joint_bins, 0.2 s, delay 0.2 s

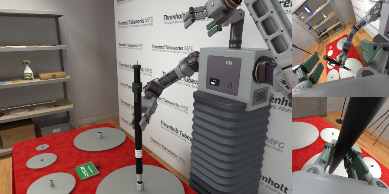R joints 39 43 -51 122 28 -53 -145, 608 -37 360, 72 48 -49, 55 -83 -1, 32. L joints 76 43 -21 112 -62 90 -23, 422 107 768, 7 -86 -51, -97 6 -24, 112. Torso joints 448. Camera 1052 734 736, -51 -81 -27, -84 54 -1

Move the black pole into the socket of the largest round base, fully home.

125 129 127 128 125 131 129 0 128 128 128 128 128 128 128 255 128
